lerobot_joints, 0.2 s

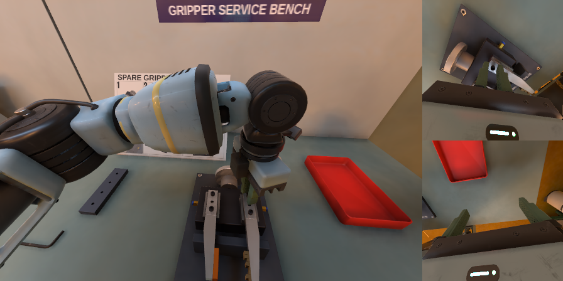R joints 52 117 0 115 122 -98 22, 342 -457 187, 0 0 -100, 0 -100 0, 110. L joints 131 0 -81 90 99 -99 -163, 425 -83 92, 0 -1 -100, -96 -27 0, 18. Torso joints 336. Base. Head 0 35. Camera 225 0 373, 82 0 -57, 0 -100 0
{"right_j1.pos": 52.1, "right_j2.pos": 116.7, "right_j3.pos": -0.1, "right_j4.pos": 115.1, "right_j5.pos": 122.1, "right_j6.pos": -97.6, "right_j7.pos": 22.5, "right_grip.pos": 100, "left_j1.pos": 131.2, "left_j2.pos": 0.0, "left_j3.pos": -80.7, "left_j4.pos": 90.0, "left_j5.pos": 99.4, "left_j6.pos": -98.8, "left_j7.pos": -162.7, "left_grip.pos": 17, "t1.pos": 335.8, "forward.pos": 0.0, "left.pos": 0.0, "turn_left.pos": 0.0, "pan.pos": 0.1, "tilt.pos": 35.1}

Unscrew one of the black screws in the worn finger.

{"right_j1.pos": 52.1, "right_j2.pos": 116.7, "right_j3.pos": -0.1, "right_j4.pos": 115.1, "right_j5.pos": 122.1, "right_j6.pos": -97.6, "right_j7.pos": 22.5, "right_grip.pos": 100, "left_j1.pos": 131.2, "left_j2.pos": 0.0, "left_j3.pos": -80.7, "left_j4.pos": 90.1, "left_j5.pos": 99.4, "left_j6.pos": -98.7, "left_j7.pos": -162.4, "left_grip.pos": 17, "t1.pos": 335.8, "forward.pos": 0.0, "left.pos": 0.2, "turn_left.pos": 0.0, "pan.pos": 0.1, "tilt.pos": 35.1}
